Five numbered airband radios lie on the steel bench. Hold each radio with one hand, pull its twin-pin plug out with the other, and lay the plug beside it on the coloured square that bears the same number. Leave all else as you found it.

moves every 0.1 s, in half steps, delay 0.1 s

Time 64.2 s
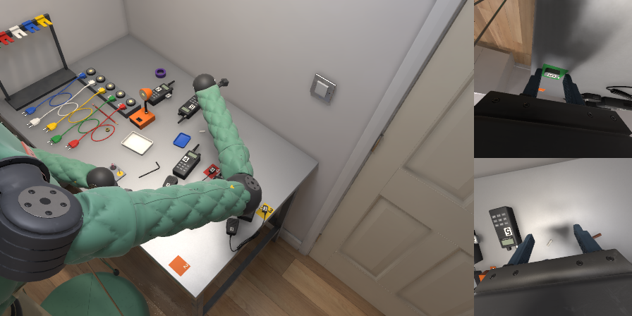C554 R505790519519594528583500444078e524724381 L442813399552578465556500583042e292765451

R488496507498488501500 L499454538499496503500
R484498509496484502496 L498446546499492507508
R482498510496480502500 L498434560498488512500
R482496510498478501497 L497424569498484516505
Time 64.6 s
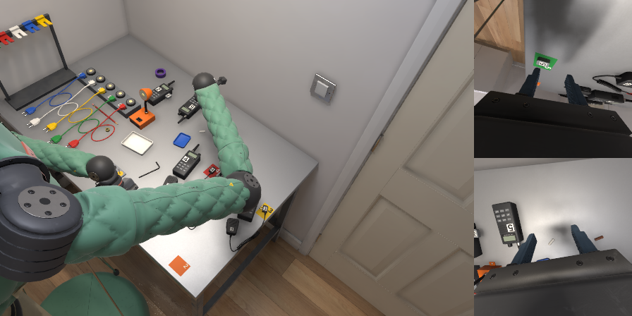C554 R503790521516595528587500451069e523723383 L441805407551579466553502585050e291763456

R482496510498480501500 L498422571496482517500
R481496511496480502496 L499420572496480517504
R481496512498480501500 L497422573498482516500
R481496512498478501496 L497422580500482515505
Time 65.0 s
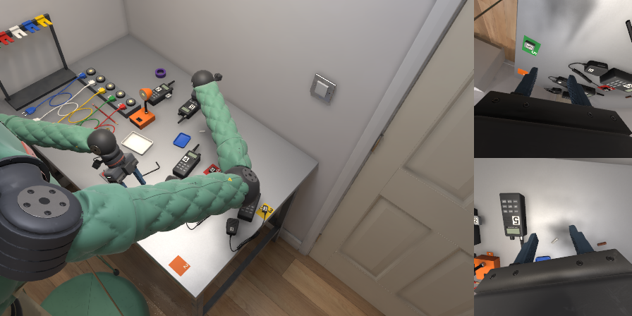C554 R499790524511595528594499465062e522722386 L441789423546584470541510591059e294759465

R481498511498478501500 L497426580497480514500
R481496511498480501496 L497430578497480514505
R482496510498480501500 L499428583500480515500
R482496510499480503497 L498434586500480515505
